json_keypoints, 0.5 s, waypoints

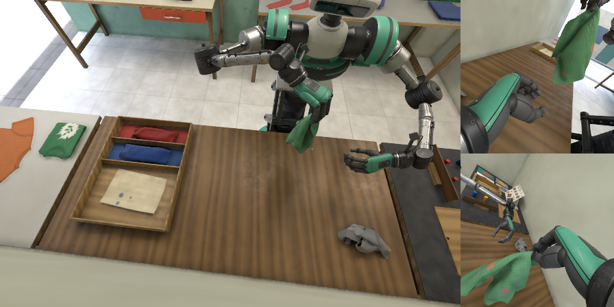R 429 -53 436, 18 30 -94, 49 80 35, 0, tips 16 43 124, 23 55 127, 7 44 124, -13 47 121, -27 49 109. L 427 161 220, -60 -59 -55, -69 72 -2, 26, tips 15 -26 124, 21 -68 125, 4 -67 125, -12 -68 122, -28 -70 109. Base. Camera 889 -288 962, -47 -5 -88, -12 99 1
{"right": {"points": [408.1, -88.5, 548.5, 424.4, -60.8, 432.5, 434.1, -44.7, 439.4], "thumb": [15.6, 42.9, 124.2], "index": [22.7, 54.7, 126.8], "middle": [6.7, 44.3, 124.1], "ring": [-12.9, 47.3, 121.4], "little": [-27.2, 49.3, 109.4]}, "left": {"points": [498.2, 231.9, 285.7, 410.6, 178.2, 219.5, 442.7, 144.8, 220.3], "thumb": [15.0, -25.9, 124.2], "index": [20.7, -67.5, 125.3], "middle": [4.2, -67.0, 125.4], "ring": [-12.2, -68.1, 121.7], "little": [-27.7, -69.8, 109.3]}, "base": [0.0, 0.0, 0.000]}

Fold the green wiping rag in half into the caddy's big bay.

{"right": {"points": [403.7, -88.6, 553.5, 418.0, -60.7, 437.2, 427.6, -44.5, 444.0], "thumb": [19.0, 74.7, 106.6], "index": [18.9, 32.2, 116.5], "middle": [4.7, 37.7, 120.1], "ring": [-12.9, 47.7, 121.4], "little": [-27.1, 49.3, 109.4]}, "left": {"points": [496.9, 228.8, 284.8, 406.7, 177.0, 220.6, 438.0, 142.7, 221.0], "thumb": [15.0, -26.0, 124.2], "index": [20.8, -68.2, 125.2], "middle": [4.2, -67.0, 125.5], "ring": [-12.1, -68.2, 121.7], "little": [-27.1, -70.2, 108.8]}}
